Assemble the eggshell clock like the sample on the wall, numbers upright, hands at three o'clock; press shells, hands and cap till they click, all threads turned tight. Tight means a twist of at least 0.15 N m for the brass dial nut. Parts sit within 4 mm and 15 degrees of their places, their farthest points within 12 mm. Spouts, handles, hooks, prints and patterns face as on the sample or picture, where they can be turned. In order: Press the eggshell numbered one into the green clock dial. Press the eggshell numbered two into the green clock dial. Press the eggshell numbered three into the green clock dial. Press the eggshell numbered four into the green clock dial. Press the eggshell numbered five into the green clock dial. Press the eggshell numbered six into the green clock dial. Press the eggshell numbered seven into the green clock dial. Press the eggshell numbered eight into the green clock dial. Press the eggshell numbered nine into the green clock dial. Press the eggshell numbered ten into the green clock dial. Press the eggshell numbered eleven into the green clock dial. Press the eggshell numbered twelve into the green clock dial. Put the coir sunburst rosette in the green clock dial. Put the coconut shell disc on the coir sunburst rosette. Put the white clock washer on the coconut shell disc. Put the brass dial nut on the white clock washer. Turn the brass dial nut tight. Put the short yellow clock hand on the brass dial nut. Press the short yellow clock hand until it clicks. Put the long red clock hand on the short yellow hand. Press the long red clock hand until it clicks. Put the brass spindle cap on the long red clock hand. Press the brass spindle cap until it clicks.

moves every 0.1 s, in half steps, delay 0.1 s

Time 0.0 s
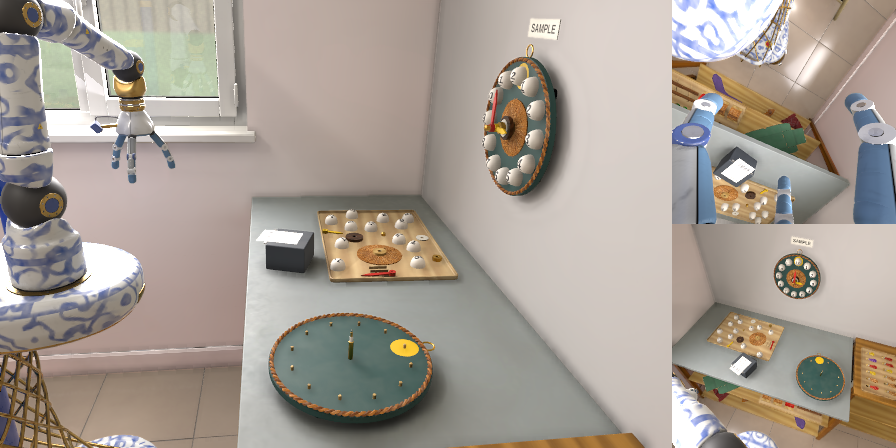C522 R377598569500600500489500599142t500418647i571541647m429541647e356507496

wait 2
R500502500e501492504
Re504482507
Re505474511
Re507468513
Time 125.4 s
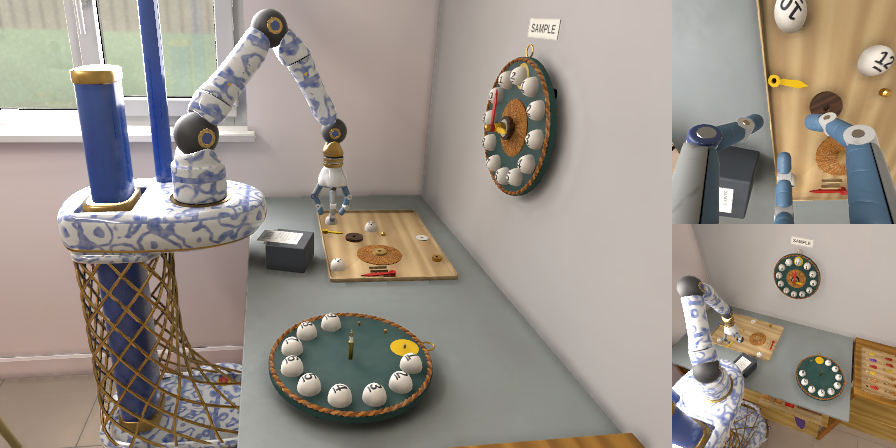C522 R500645623500600499586500449054t500465646i530518646m470518646e454516617

R499522602502532498500
R498520592502532498500
R500516578502532500500
R499512556502532500500
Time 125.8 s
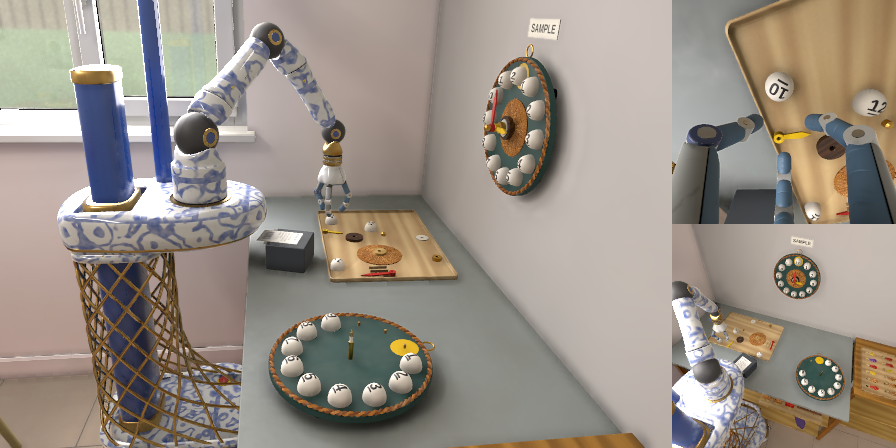C522 R500650644500600499571500429054t500465646i530518646m470518646e451525630

R499508534500530500500
R500504516500520500500
hold
R500498500502500498500
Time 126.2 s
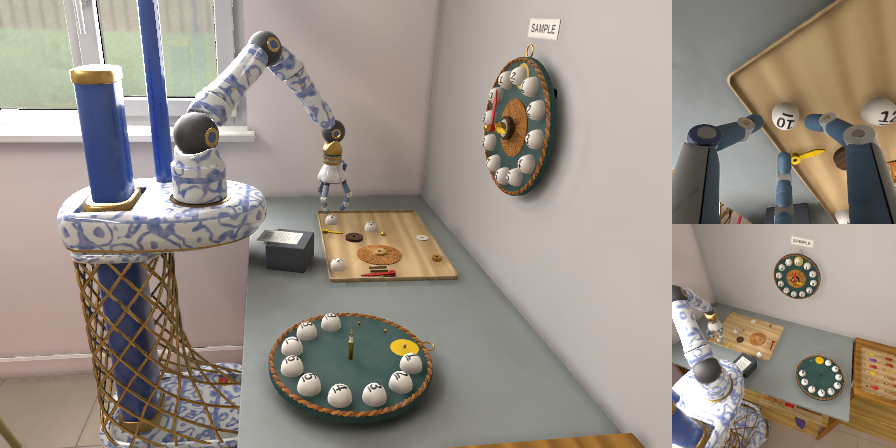C522 R500652651499600499557500418054t500465646i530518646m470518646e449528634

hold
hold
R504524498
R504546496
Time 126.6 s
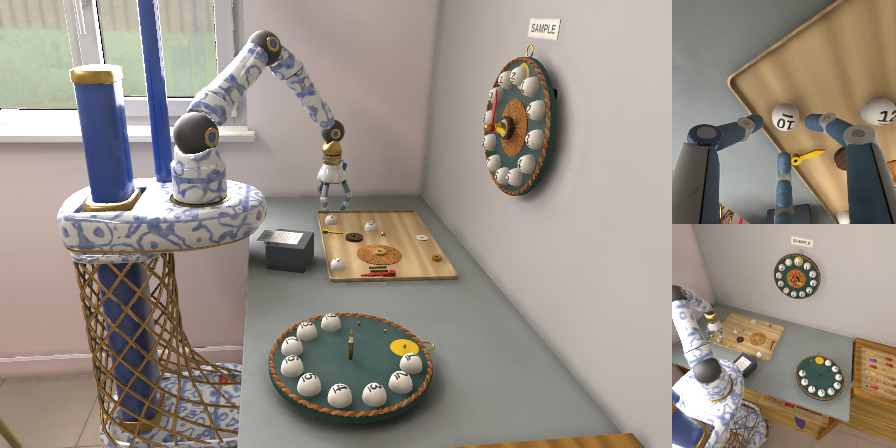C522 R499651651500600500557500418054t500465646i530518646m470518646e449527634

R502546498
R500532498500500500500
R500518500
hold
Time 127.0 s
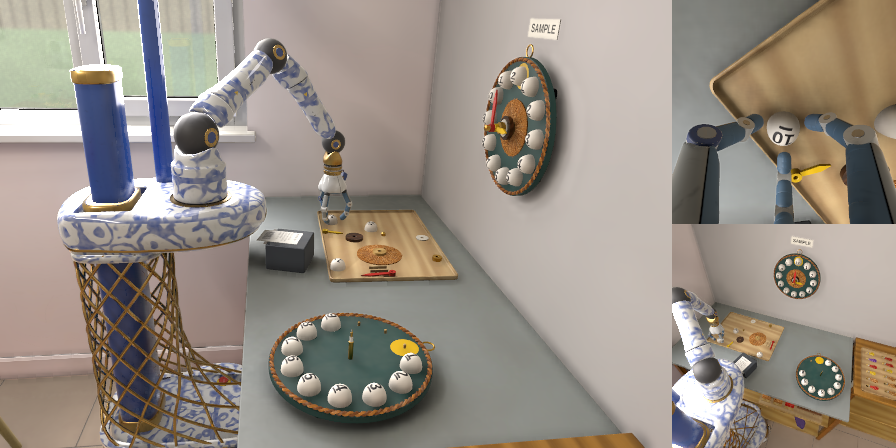C522 R500660651500600500557500418054t500465646i530518646m470518646e453533635

hold
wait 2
Rt500502500i498499500m502498500
Rt500505500i496498500m504497500
hold
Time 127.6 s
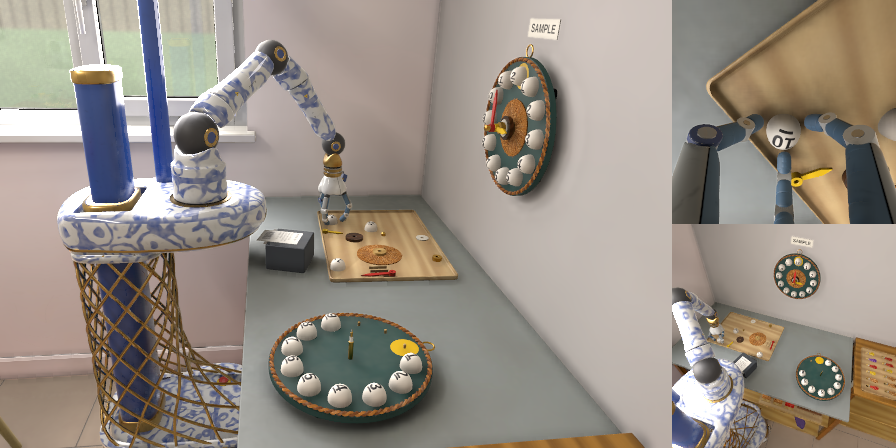C522 R500661651500600500557500418052t500466646i530517646m471517646e453533636

Rt500505500i496498500m504498500
Rt500505500i496497500m504498500
Rt500505500m504498500
Rt500505500i496497500m504498500
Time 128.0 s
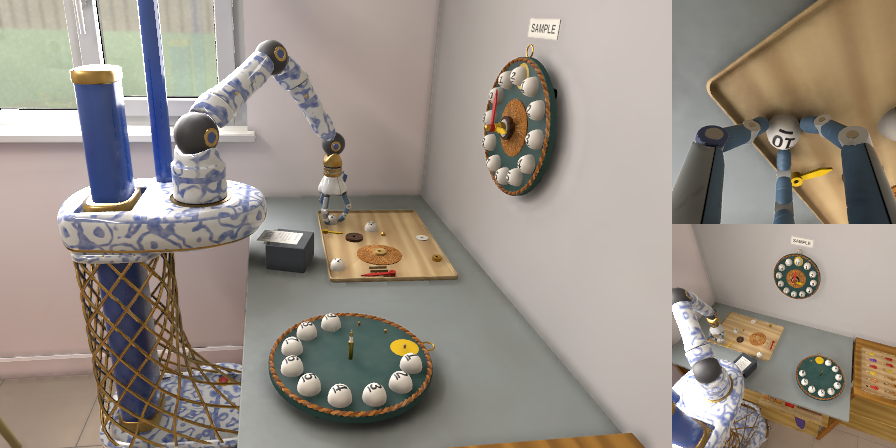C522 R500661651500600500557500418039t500473646i524514646m476514646e453533636

Rt500505500i496498500m504498500
Rt500502500i496498500m504498500
Rt500505498i494497498m506496498
Rt500515493i482489490m519489490
Rt500524487i471483481m529483481
R500496498t500525486i469482479m531482478
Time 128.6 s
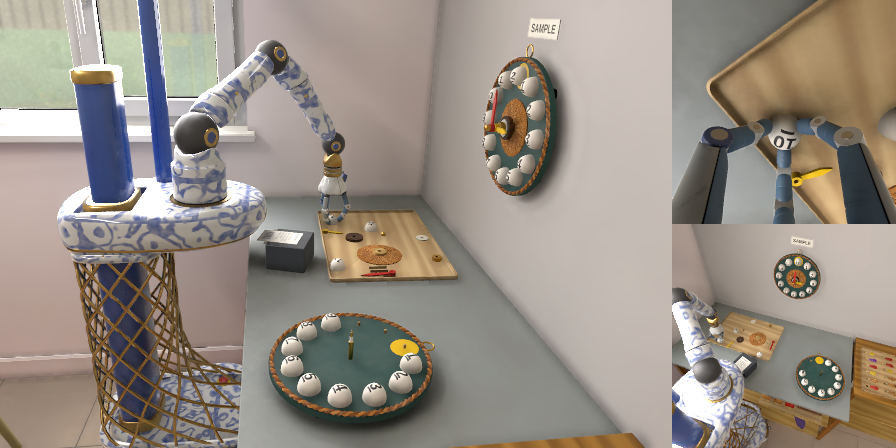C522 R500661651500600500557500418031t500477646i521512646m479512646e453533636

R500474498i470483480m530482479
R500454492500498500500m530482480
R503448462500490500500t500523488
R508454428500480500500
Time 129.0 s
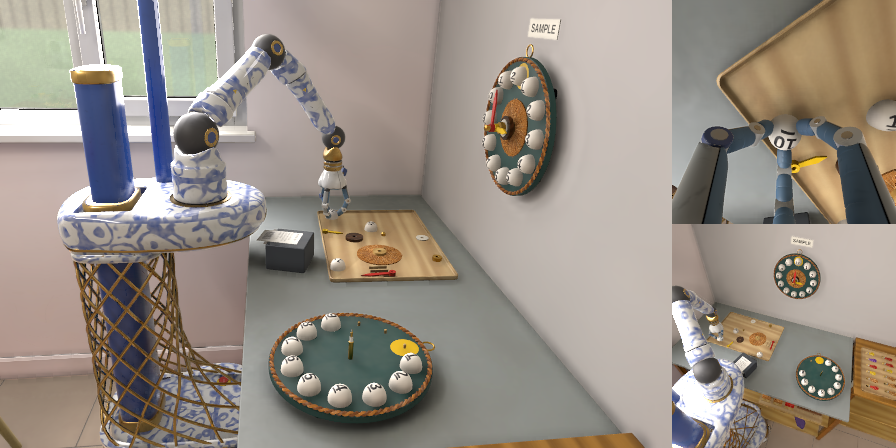C522 R500655649500600500559500419030t500478645i521512645m480512646e452530634

R509470406500468500500
R511484398498460500500
R511490396498456502500
R511490394498452502500
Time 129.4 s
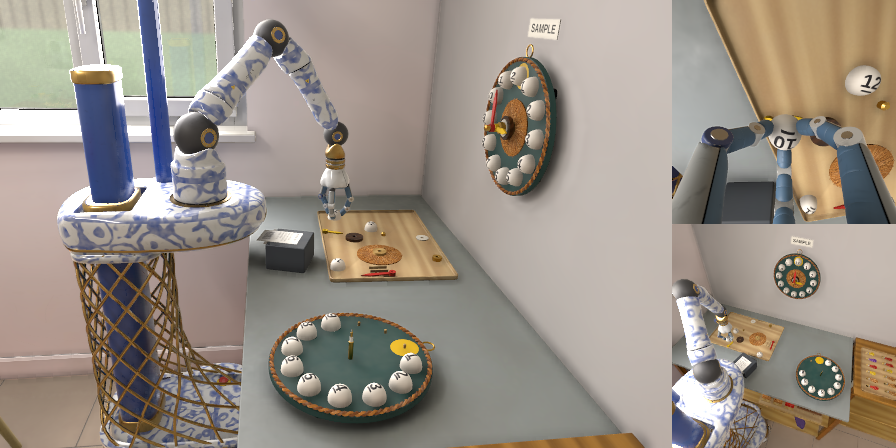C522 R503648625500600500580500440030t500478645i521512645m480512646e457518617

R511490394498452500500
R511490394500452500500
R509492394500450500500
R509492394498450500500
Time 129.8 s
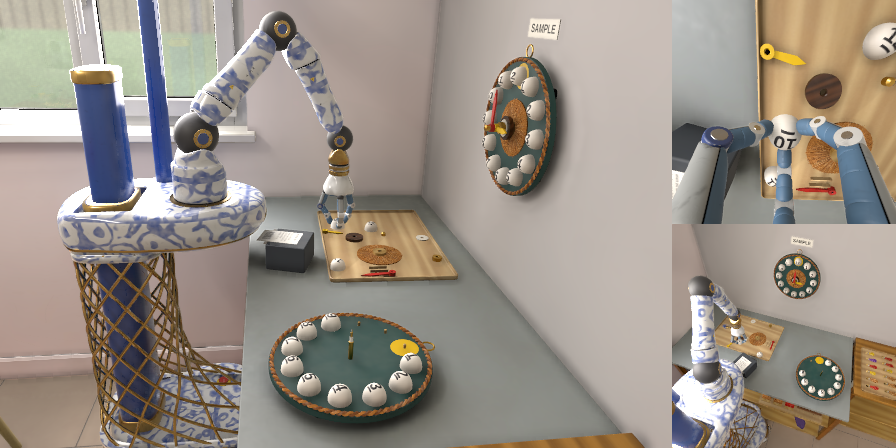C522 R505647602500600500597500474030t500478645i521512645m480512646e463513600

R511490396498452500500
R511490394498450500500
R511490394500450500500
R511490396500452500500e506498432
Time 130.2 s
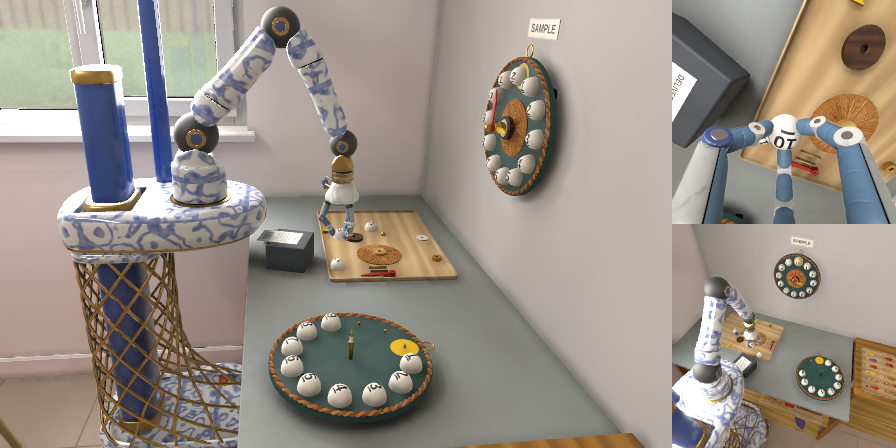C522 R507644578500600500599500512030t500478645i521512645m480512646e466511582

R511492394498452500500
R509492394498450500500
R509490394498450500500
R509490396498452500500
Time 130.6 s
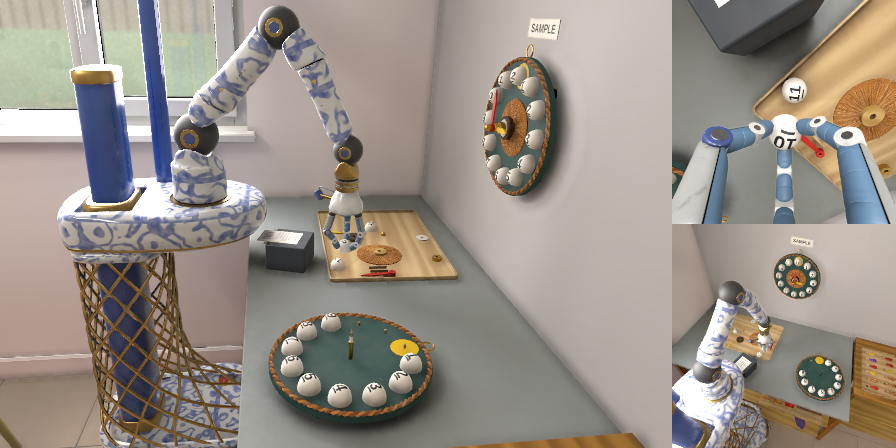C522 R509642555500600500588500548030t500478645i521512645m480512646e466512566

R511490396498452500500
R511490394498450500500
R511490394500450500500
R509492396500452500500
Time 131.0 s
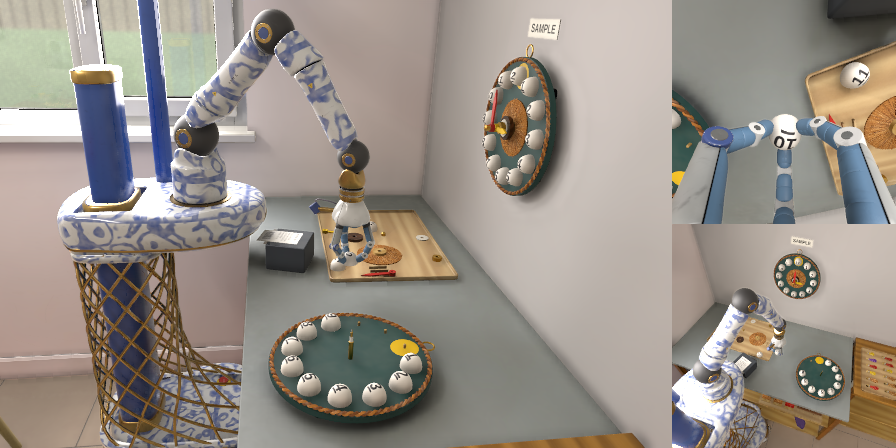C522 R511641534500600500567500574030t500478645i521512645m480512646e464513555

R509492394498452498500
R511490396498452498500
R511490396498450500500
R509490398498452500500
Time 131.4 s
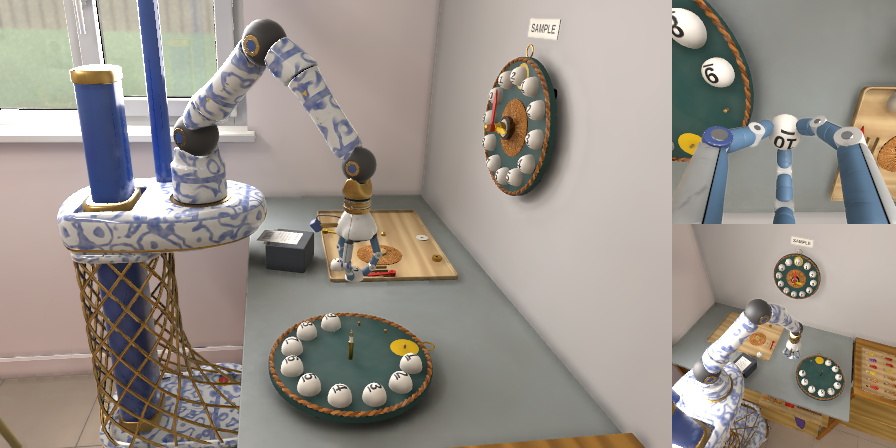C522 R513638508500600500531500595030t500478645i521512645m480512646e461520536

R508492408500454500500
R508492420500458500500
R506494442498466498500
R503496464498474498500
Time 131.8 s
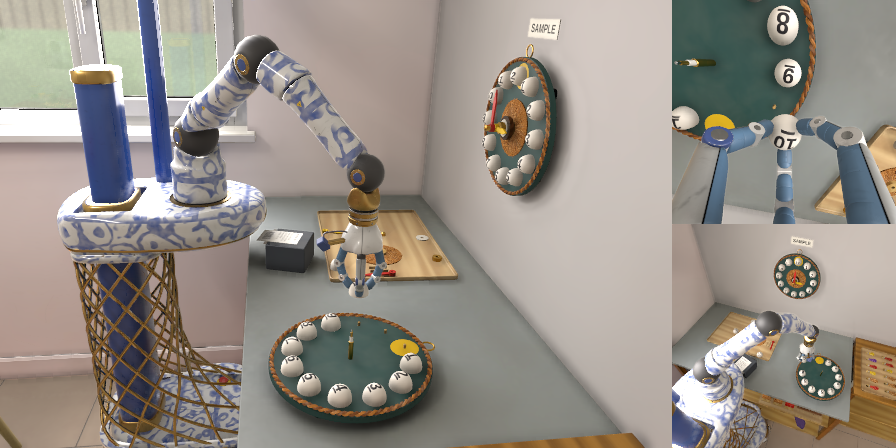C522 R515637491499600500503500600030t500478645i521512645m480512646e459526527

R502498484
R502500496
hold
hold
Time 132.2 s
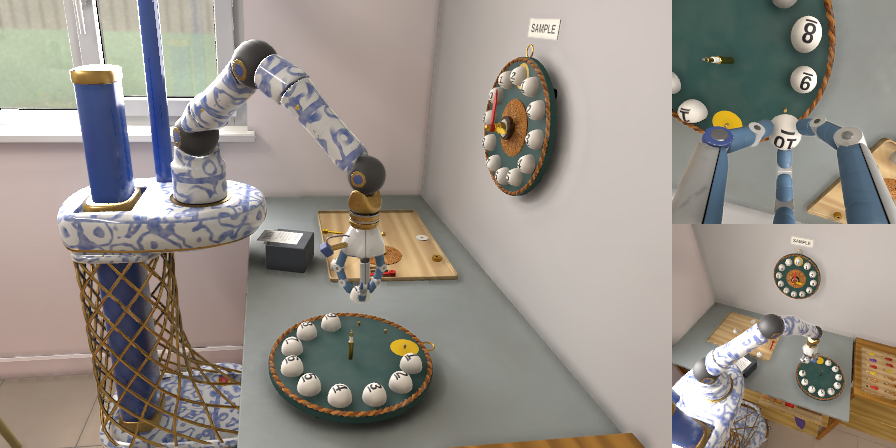C522 R515637488500600500494500600030t500478645i521512645m480512646e459528524

hold
R500518502500498500500
R500536502
R502550500
R502556500
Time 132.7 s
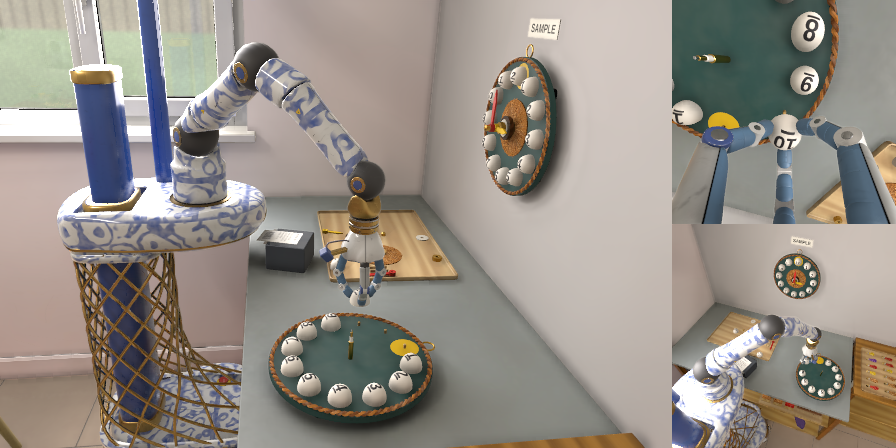C522 R515642488500600500493500600030t500478645i521512645m480512646e461531523

R500548502500498500500
R498532500
R498520500
R500516500
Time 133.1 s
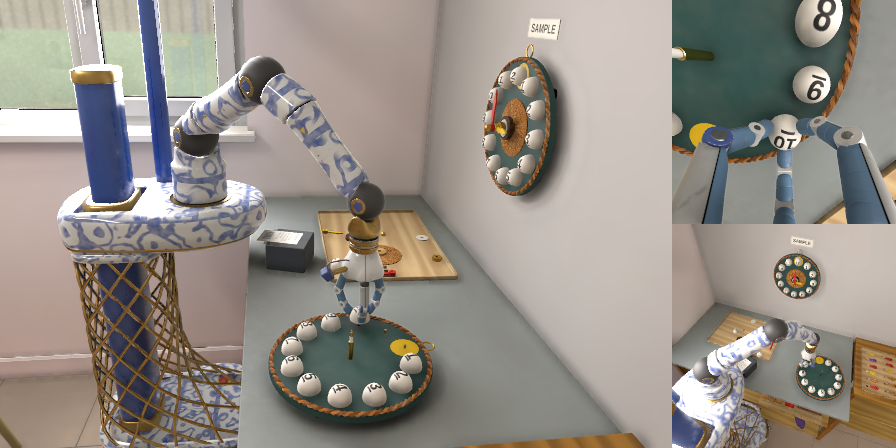C522 R515652488500600500492500600030t500478645i521512645m480512646e463536521

R500516500
R500516500
R500516500
R500520500
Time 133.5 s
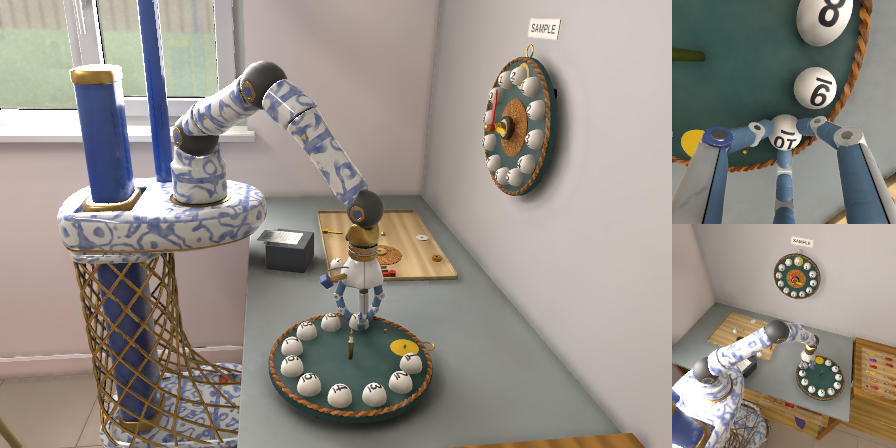C522 R515654488500600500492500600030t500478645i521512645m480512646e464538521

R500526500
R500530500
R500532500
hold
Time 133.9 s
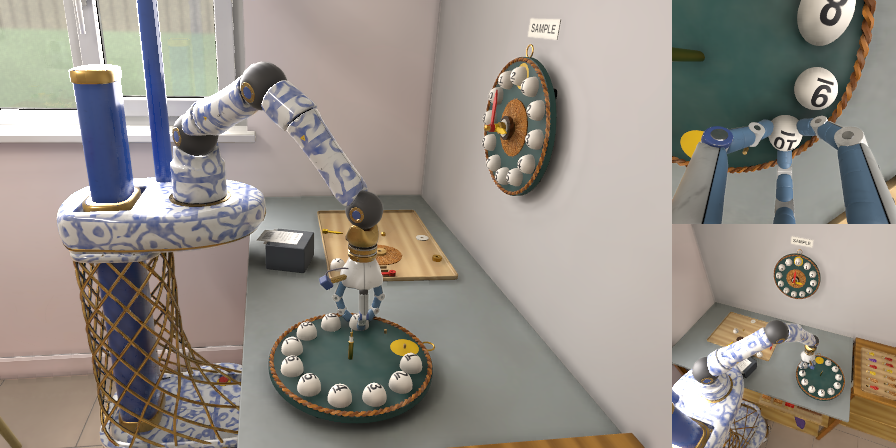C522 R515655488501600499492501600030t500478645i521512645m480512645e464538520

hold
R500520502t500512495i484490493m516490492
R500510502t500499500i499500500m501500500
R500504500i501500500m500501500
R500496500t500499500i501501500m499501500
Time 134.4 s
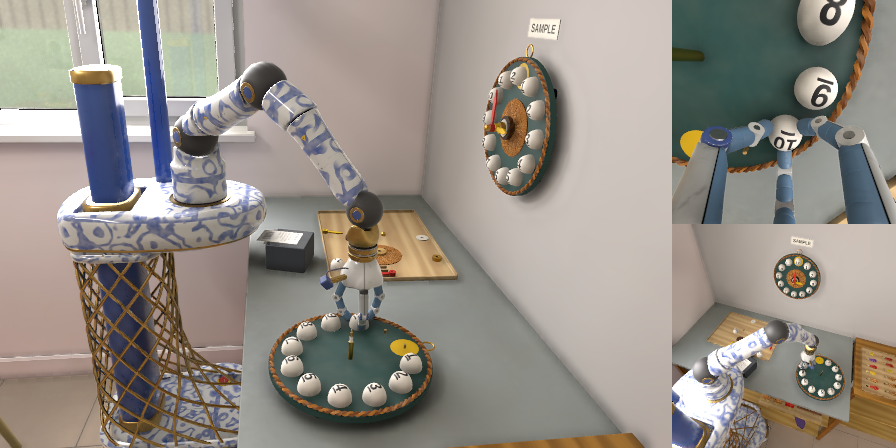C522 R515655488500600500492501600032t500477645i522513645m479513645e464538521

R500474502t500499500i501501500m499501500
R498454510t500498500i501501500m498501500
R493448540500506500500t500494501i504502501m495502501
R492456572500514500500t500493501i504502501m495502501
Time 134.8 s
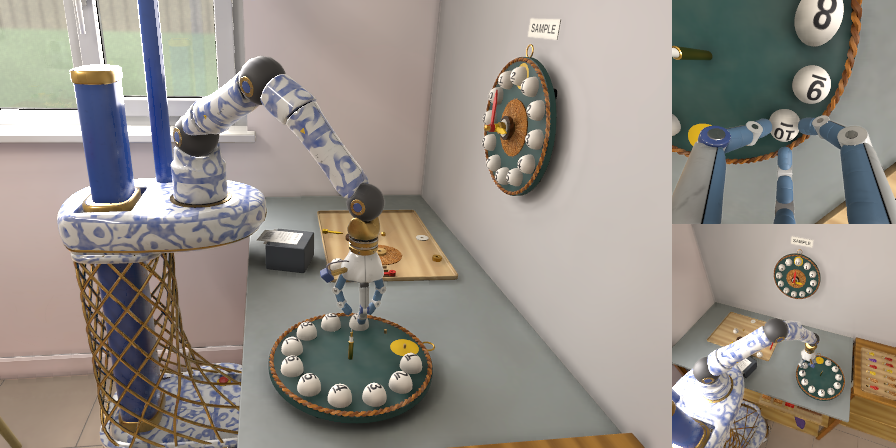C522 R515648490500600500493500600037t500475645i523514645m477514646e461531524

R488474592500516500500t500494501i504502501m495502501
R487494602502516500500
R487506606502516502500
R487510606502516502500t500499500
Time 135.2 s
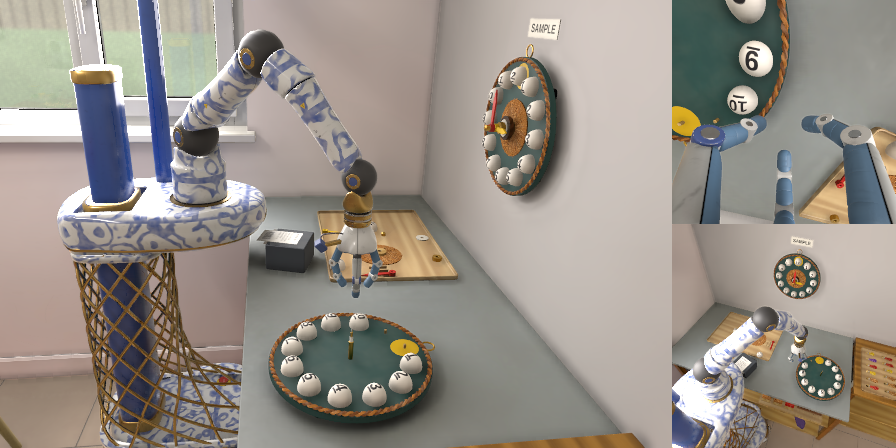C522 R512644511501600499505501600048t500468646i527516646m472516647e462521536

R487512606502516500500
R487512606502514500500
R487512604500514502500
R489512604500516502500e520488567
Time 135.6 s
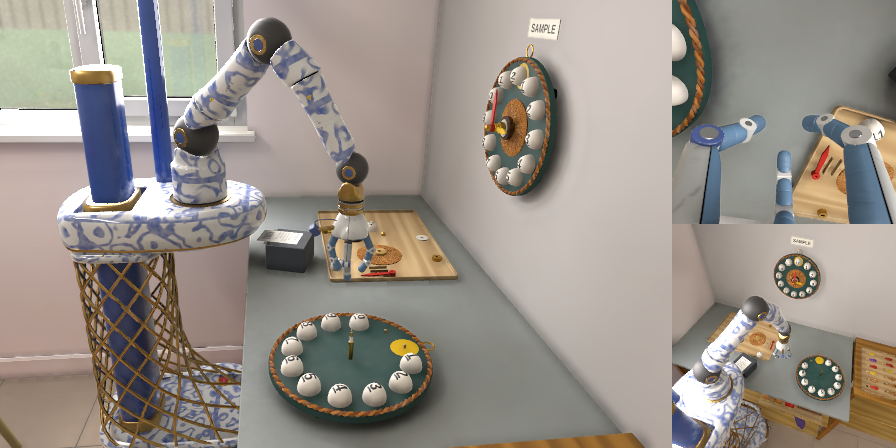C522 R510646535501600500517500599049t500468646i528516646m472516647e465516549

R487514606502516500500e518492570
R487512602502516500500e516494564
R488510592502516500500
R490510580500514500500
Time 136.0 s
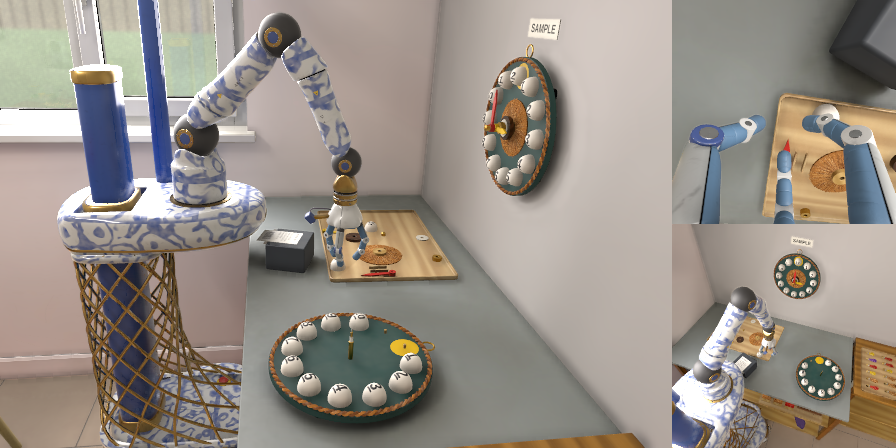C522 R507649555500600500528500596049t500468646i528516646m472516647e468515560

R494508558500514500500
R497504536502514500500
R498502516502510502500
hold
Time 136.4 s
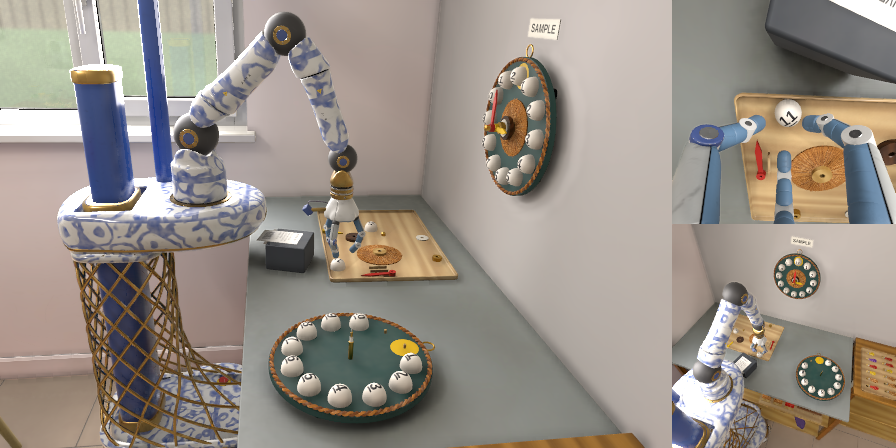C522 R506651568501600500539500592049t500468646i528516646m472516647e470515570

hold
hold
R498514500
R498528500
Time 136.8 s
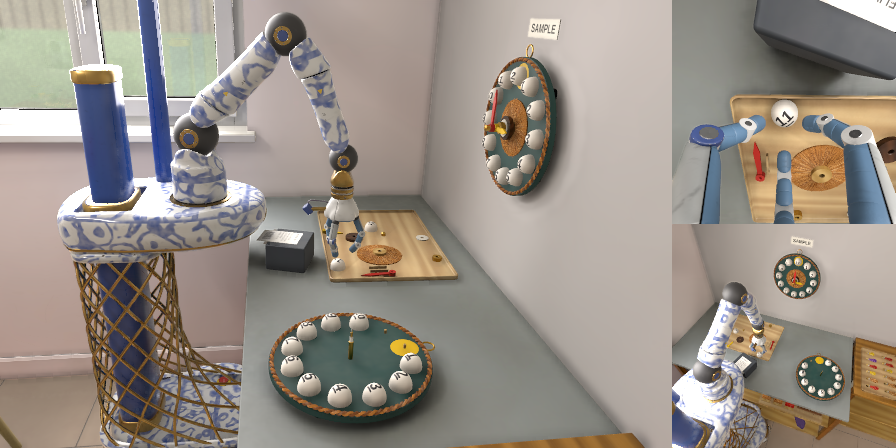C522 R506651569500600500540500592049t500468646i528516646m472516647e471516570

R500538500
R500540500
R500532500
R500520500
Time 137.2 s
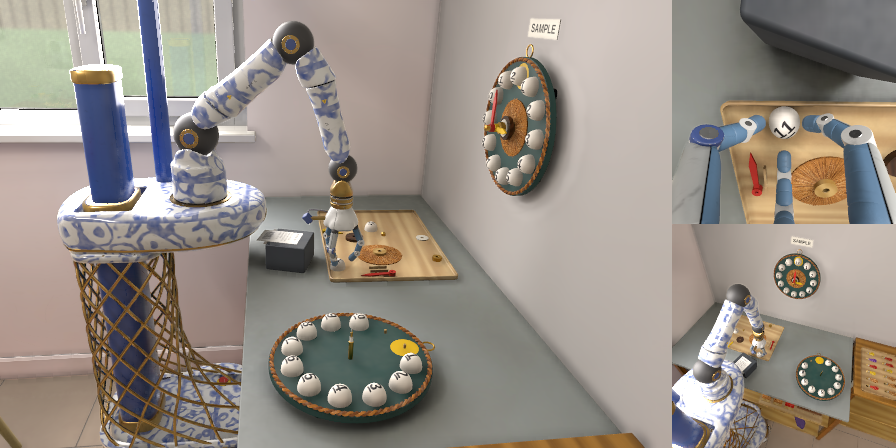C522 R505659569499600500540500592049t500468646i528516646m472516647e476521570

R500510500
hold
hold
hold
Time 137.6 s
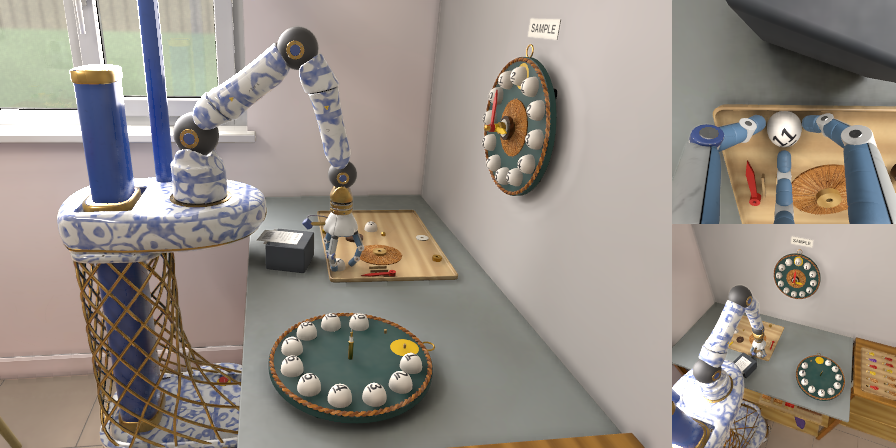C522 R505661569500600500540500592049t500468646i528516646m472516647e477522570

Rt500504500i497498500m504497500
hold
Rt500504500m504497500
Rt500504500i497498500m504498500
Rt500504500i497498500m504498500
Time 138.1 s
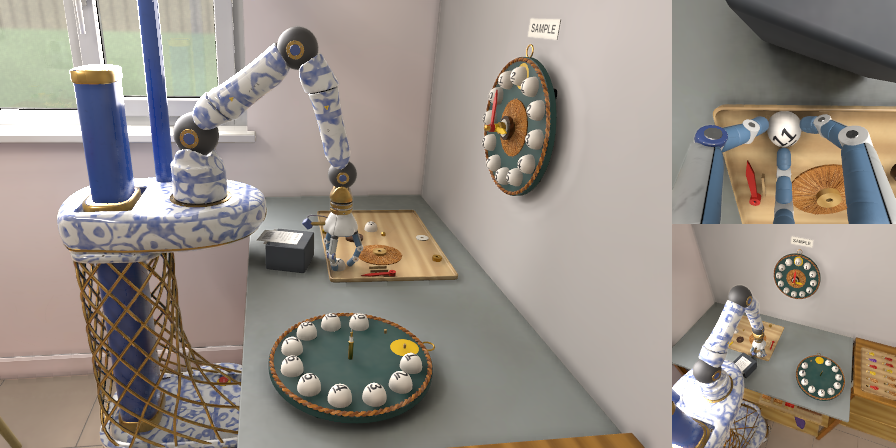C522 R505661569500600500540500592040t500472646i525514646m476513647e477522570

Rt500504500m504498500
Rt500499500i501500500m504498500
Rm504498500
Rm502499500
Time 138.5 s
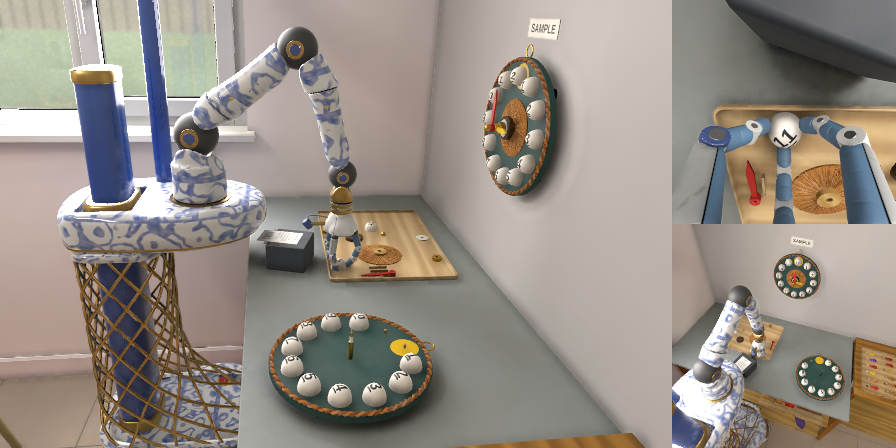C522 R505661569500600500540500592036t500473647i525514646m480511647e477522570

Rt500511496i487493495m512493494
Rt500519492i477487489m521488487
Rt500517493i479488490m519489488
R500492500t500518492i477487488m521488487
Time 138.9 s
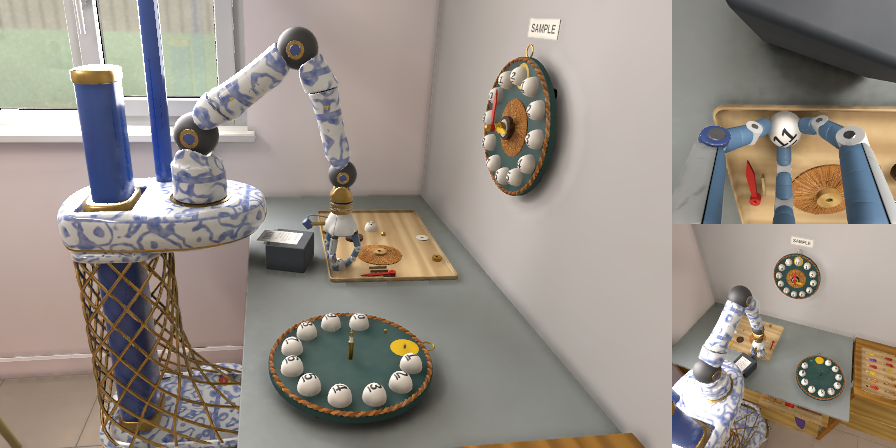C522 R505661569500600500540500592031t500476646i523513646m483510646e477522570

R500478500t500518492m521488487
R502462494500508500500t500519492i476486487m522488487
R506450482500522500500m522487486
R509454466500540500500t500519491i475486486m523487485
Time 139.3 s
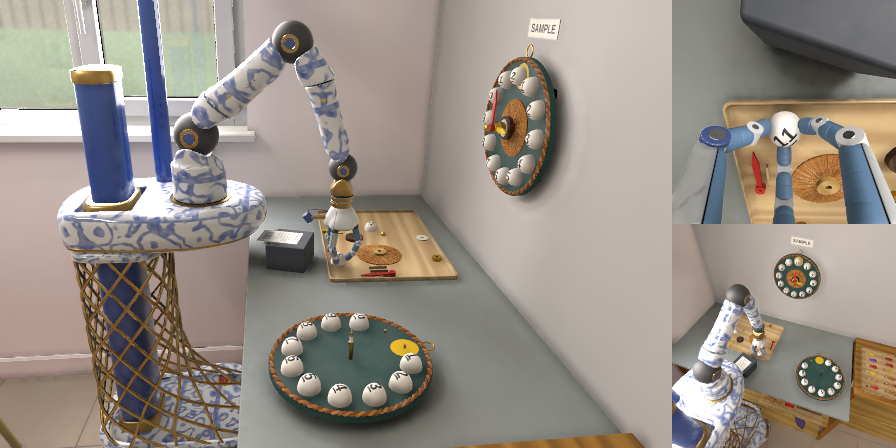C522 R506655568500600500545500589030t500476646i522513646m483510645e474519570

R513470452500554500500t500520491i475485486
R516482442500562500500t500522489i472483483m526485482
R518486437500570500500t500525487i469482480m529483479
R516490438500572500500
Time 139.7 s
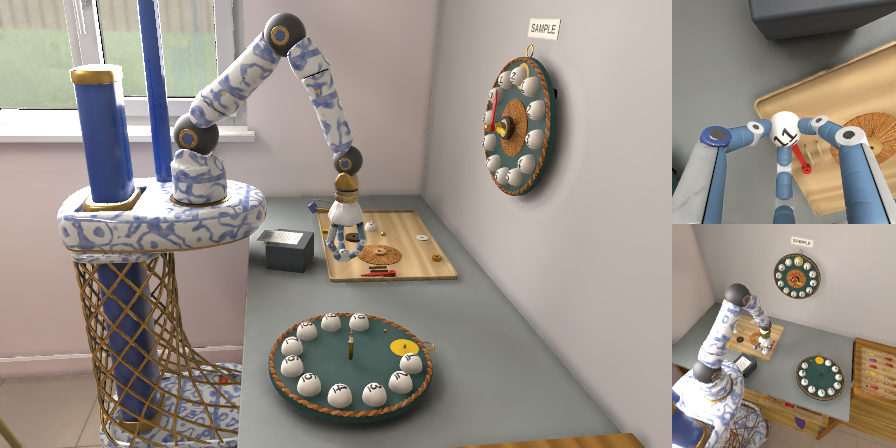C522 R509648555500600500582500557030t500476645i522513646m483510645e470515566

R516492438500572500500
R516490438500574500500t500524488m529484480
R516490438500574500500
R516490438500574500500
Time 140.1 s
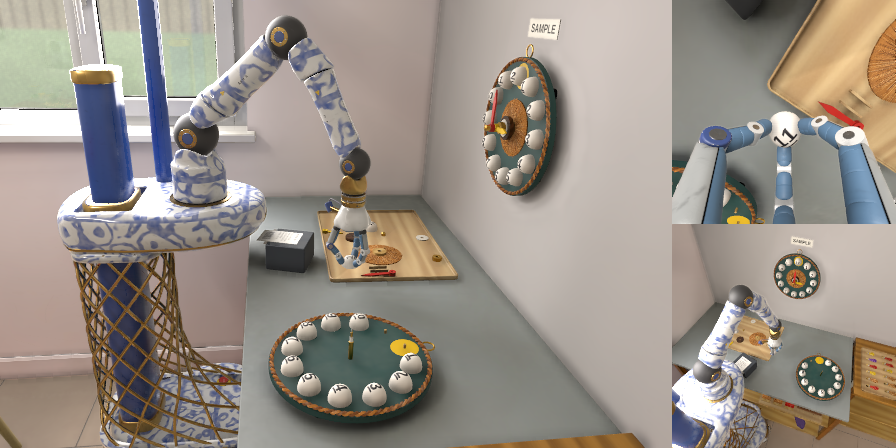C522 R512647543500600500600500510030t500477645i522513646m483510645e471516564

R518490437500572500500
R518490437498572500500
R516490438498572500500
R516490438500572498500e518522498
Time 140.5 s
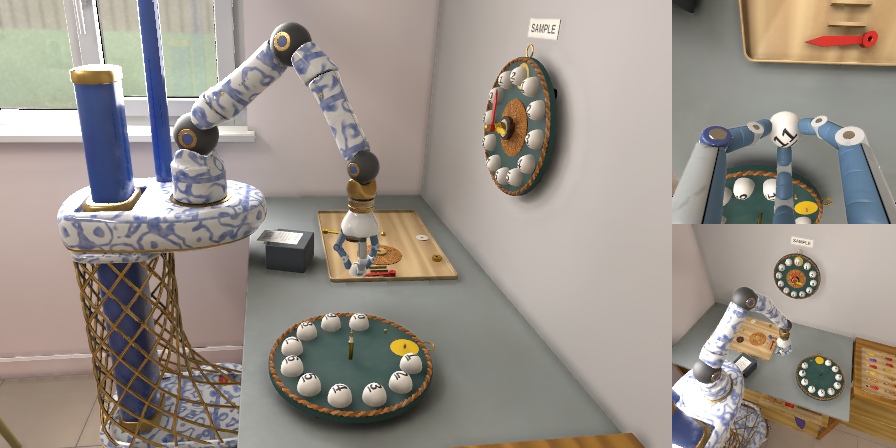C522 R516644529500600500589500455030t500477645i522513646m483510645e474520562

R516490438500574498500e520526495
R516490438500574500500
R516490436500574500500
R516490436500574500500
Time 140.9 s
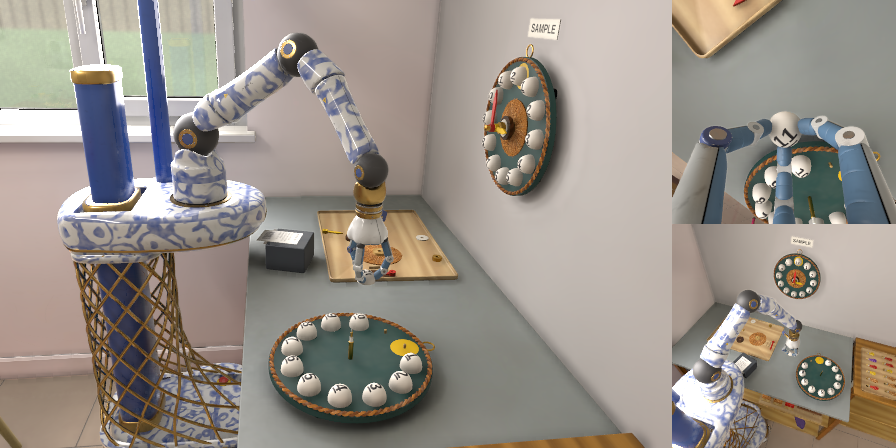C522 R520642513500600500544500410030t500477645i522513646m483510645e479527560

R516490438500574500500
R518490439498574500500
R516492438498574500500
R516492438500572498500
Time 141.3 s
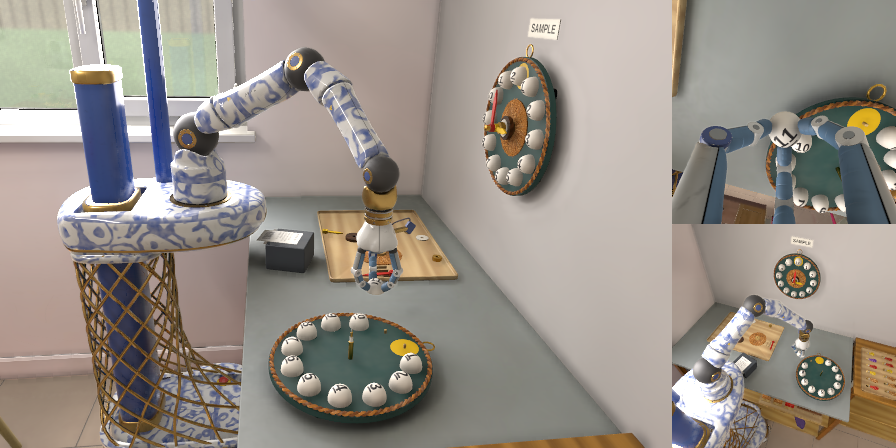C522 R524640499500600500488500401030t500477645i522513646m483510645e483535556

R516490438500574498500
R514490442500572500500
R515492448500566500500
R511494460500556500500
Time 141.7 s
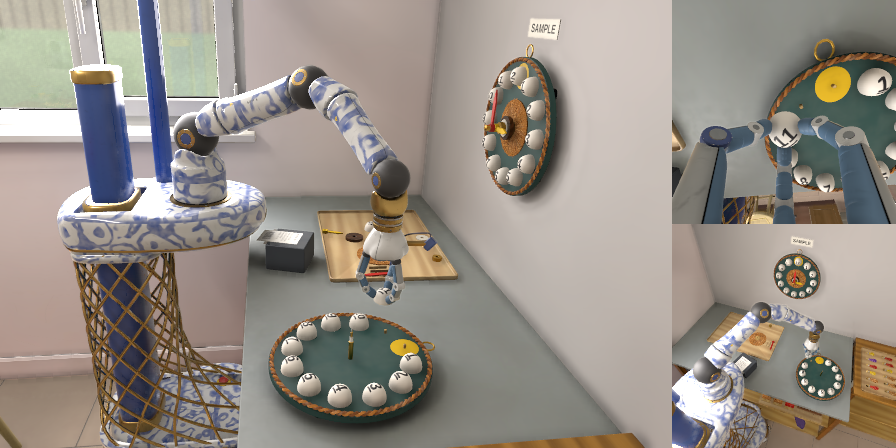C522 R527638488500600500444500417030t500477645i522513646m483510645e485542550

R507496472500546498500
R504498484498530498500
R502498494498514500500
hold
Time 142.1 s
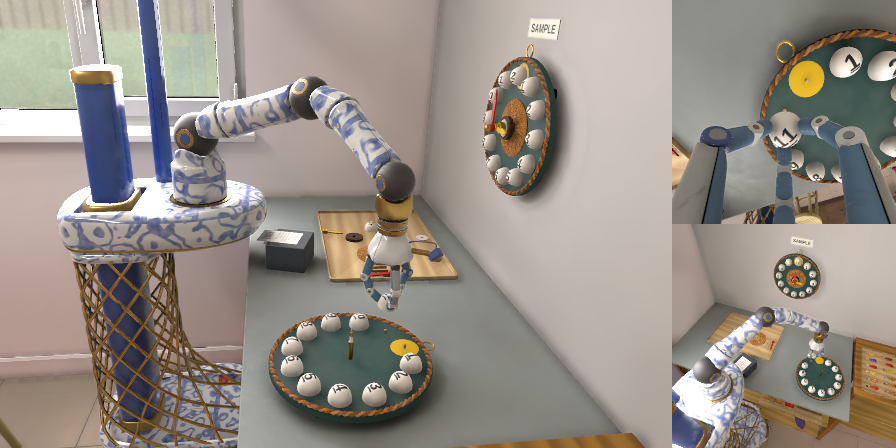C522 R529637482500600500422500438030t500477645i522513646m483510645e486547546

hold
R498516502
R498536502500502500500
R500550500500504500500
